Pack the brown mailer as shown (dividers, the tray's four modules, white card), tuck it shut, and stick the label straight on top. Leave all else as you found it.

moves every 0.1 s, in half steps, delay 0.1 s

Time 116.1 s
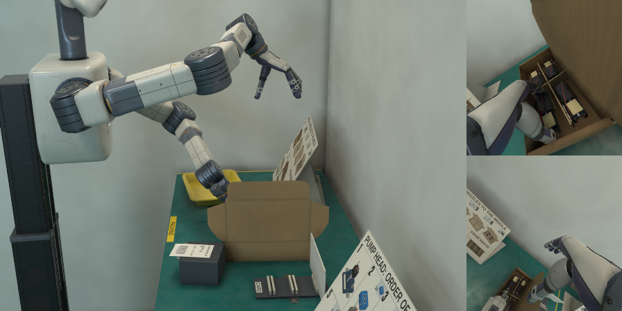C518 R531595680500600500599500513096t515488623i521606624m504606625r487607622l472604602e484563597 L506704665502599484400501498085t514503624i524403625m506402625r489457556l478458551e451630746

hold
L503502500500500500500
hold
hold
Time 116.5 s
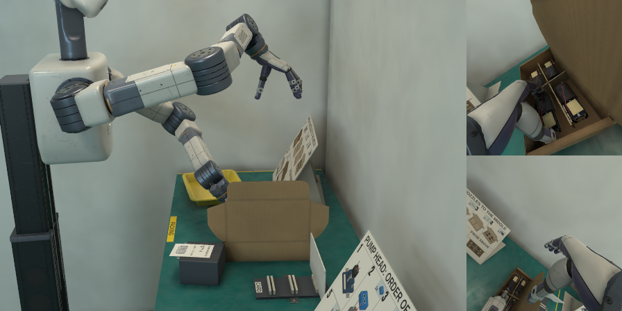C518 R532596680500600500599500513096t515488623i521606624m504606625r487607622l472604602e484563597 L506704665503599484400503498085t515503624i524403625m506402625r489457556l478458551e450631746

hold
hold
L500500500500500500500
hold
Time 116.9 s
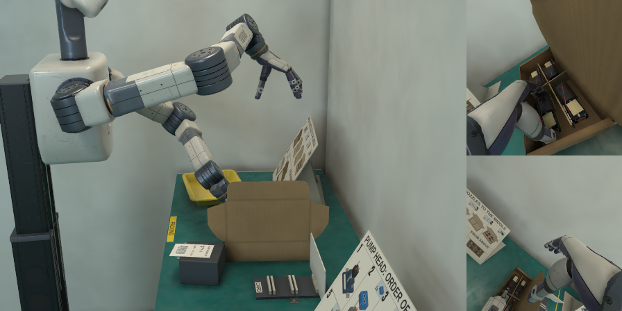C518 R531595680500600500599500513096t515488623i521606624m504606625r487607622l472604602e484563597 L506704665503599484400502498085t515503624i524403625m506402625r489457556l478458551e450631746

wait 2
Lt501486501i499507501m499508500
Lt500495500i500502500m500503500
Lt500501500i500499500m500499500
Lt500503500i500497500m500497500
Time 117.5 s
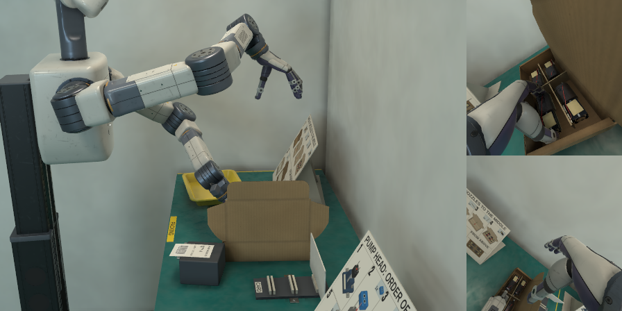C518 R531595680500600500599500513096t515488623i521606624m504606625r487607622l472604602e484563597 L506704665503599484400502498087t515504624i524402625m506402625r489457556l478458551e450631746

Lt500504500i500499501m500496500
Li500499501
Lt500502500i500499500
hold
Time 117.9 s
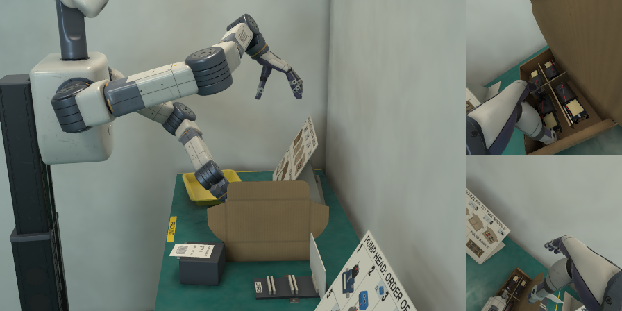C518 R531596680500600500599500513096t515488623i521606624m504606625r487607622l472604602e484563597 L506704665503599484400502498092t515506624i524399626m506398625r489457556l478458551e450631746

Lt500502500
Lt500502500i501495498
Li501493498
L497494500500502506500t500502499i501492497
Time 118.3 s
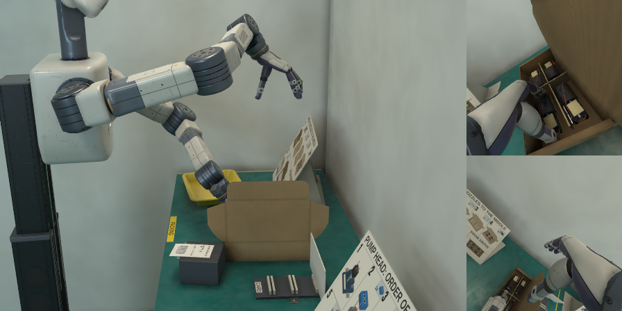C518 R532596680500600500599500513096t515488623i521606624m504606625r487607622l472604602e484563597 L506704665503599484400502498092t515507625i524401627m506398625r489457556l478458551e450631746

L496484502500502508500i500498499
L497470500t500503499i500501500m500501500
L497460500t500504499
L497452500t500504499
